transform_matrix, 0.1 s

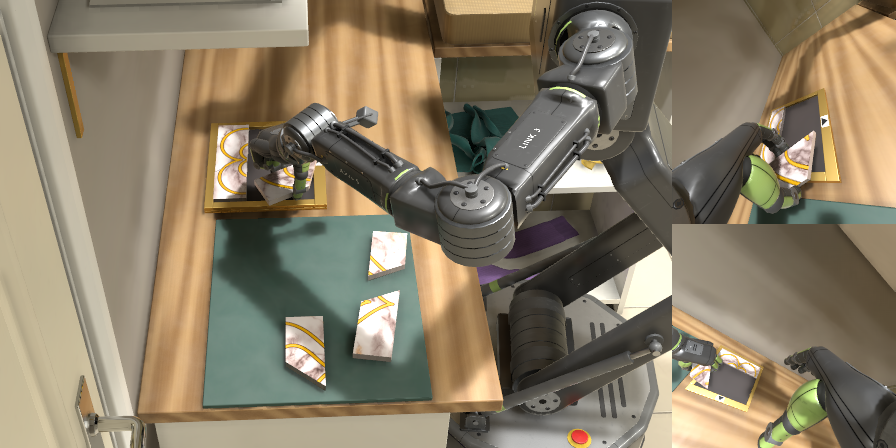R 425 19 367, 0 0 -100, 100 0 0, 96, tips 15 -12 123, 21 106 124, 4 106 125, -13 107 122, -28 104 102. L 485 184 64, 6 -9 -99, -55 83 -11, 49, tips 15 -14 124, 23 -78 125, 7 -77 125, -10 -42 56, -22 -42 51. Base. Camera 288 1382 1085, 7 -73 -68, -100 -9 -1
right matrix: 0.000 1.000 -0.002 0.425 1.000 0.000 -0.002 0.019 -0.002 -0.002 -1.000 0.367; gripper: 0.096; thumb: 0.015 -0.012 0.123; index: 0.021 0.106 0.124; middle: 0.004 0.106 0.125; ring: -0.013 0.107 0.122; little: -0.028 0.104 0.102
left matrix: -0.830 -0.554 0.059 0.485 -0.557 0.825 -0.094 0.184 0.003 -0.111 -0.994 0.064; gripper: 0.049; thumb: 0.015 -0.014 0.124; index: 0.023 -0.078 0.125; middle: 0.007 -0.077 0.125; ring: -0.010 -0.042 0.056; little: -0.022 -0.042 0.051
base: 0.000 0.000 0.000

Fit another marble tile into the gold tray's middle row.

right matrix: 0.000 1.000 -0.001 0.425 1.000 0.000 -0.001 0.019 -0.001 -0.001 -1.000 0.367
left matrix: -0.651 -0.753 0.097 0.495 -0.759 0.646 -0.087 0.171 0.002 -0.130 -0.992 0.061; gripper: 0.034; thumb: 0.016 -0.029 0.122; index: 0.023 -0.071 0.124; middle: 0.007 -0.069 0.124; ring: -0.010 -0.043 0.056; little: -0.022 -0.042 0.050
